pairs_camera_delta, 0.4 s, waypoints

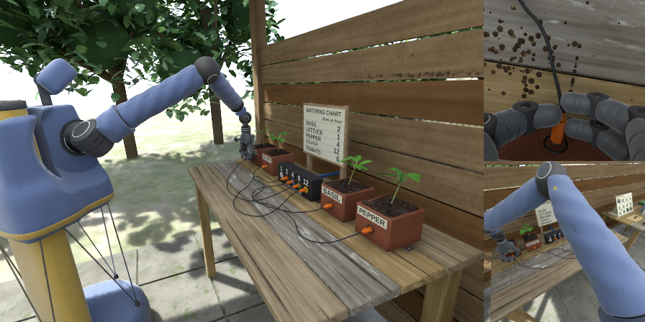R 38 -10 1679, 7 95 29, -44 -23 86, 0, tips 0 -14 158, 15 5 159, -15 11 160. Base. Camera 524, -7 -95 -29

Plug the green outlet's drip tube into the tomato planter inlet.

position x=+14 y=-3 z=+4 rotation rx=+0.1 ry=+0.0 rz=-0.1 grip=-1 thumb thumb_x=+0 thumb_y=+2 thumb_z=-1 index index_x=+0 index_y=-1 index_z=-1 middle middle_x=+0 middle_y=-4 middle_z=-2 | base forward=+0 left=+0 turn_left=+0.0
